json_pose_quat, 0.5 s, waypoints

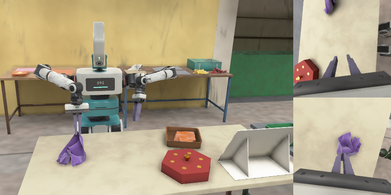R 561 -159 942, 14 0 -99, 8 -100 1, 9. L 441 200 951, 36 -21 -91, -92 -20 -32, 38. Base. Camera 2008 -117 1606, -93 23 -30, 23 97 4
{"right": {"position": [0.561, -0.159, 0.942], "rotation": [0.003, 0.997, 0.041, 0.073], "gripper": 0.009}, "left": {"position": [0.441, 0.200, 0.951], "rotation": [0.036, -0.746, 0.630, -0.212], "gripper": 0.038}, "base": [0.000, 0.000, 0.000]}

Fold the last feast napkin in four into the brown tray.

{"right": {"position": [0.513, -0.120, 0.954], "rotation": [0.002, 0.997, 0.040, 0.059], "gripper": 0.005}}
